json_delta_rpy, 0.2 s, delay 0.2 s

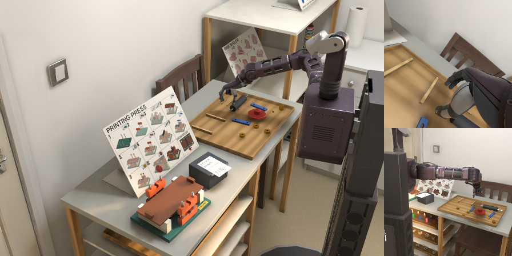R 485 -468 108, 4 9 -100, 96 -27 2, 47, tips 13 9 104, 20 69 105, 5 69 105, -8 34 56, -18 33 50. Base. Camera 94 1325 1153, 25 -80 -55, -95 -31 0

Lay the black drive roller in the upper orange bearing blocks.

{"arm": {"position": {"x": -7.7, "y": -43.0, "z": -11.0}, "rotation": {"roll": -1.6, "pitch": 0.5, "yaw": 0.4}}}
